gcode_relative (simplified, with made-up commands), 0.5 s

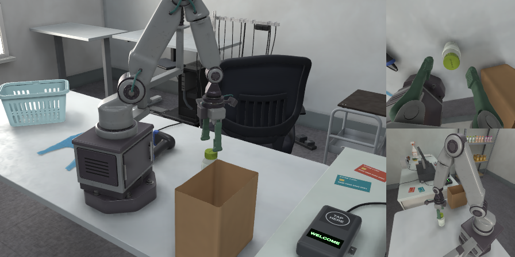R 250 140 171, -1 0 -100, 72 -70 -1, 72. Camera 618 -921 699, -34 85 -40, 92 38 1

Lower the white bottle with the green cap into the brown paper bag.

G91 G1 X1.6 Y-1.8 Z-31.0 A-0.3 B-0.6 C0.0 S72.1
